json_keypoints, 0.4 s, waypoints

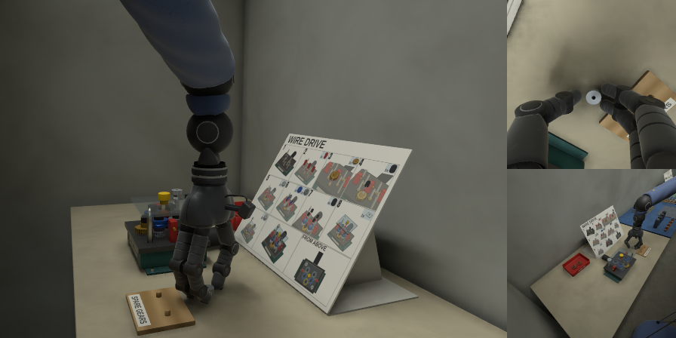R 582 -375 22, 0 0 -100, -85 -52 0, 31, tips 0 -28 177, 15 26 178, -15 26 178. Camera 341 -1029 323, 44 89 -14, 90 -44 3
{"arm": {"points": [582.5, -374.8, 142.5, 604.1, -361.9, 22.4, 560.6, -388.4, 22.5], "thumb": [0.0, -27.7, 176.6], "index": [15.2, 25.6, 178.3], "middle": [-15.2, 25.8, 178.3]}}

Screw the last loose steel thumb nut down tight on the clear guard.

{"arm": {"points": [582.3, -374.7, 142.4, 597.7, -365.7, 22.4, 566.8, -384.4, 22.5], "thumb": [0.0, -20.0, 176.6], "index": [15.2, 18.9, 178.3], "middle": [-15.2, 19.1, 178.4]}}
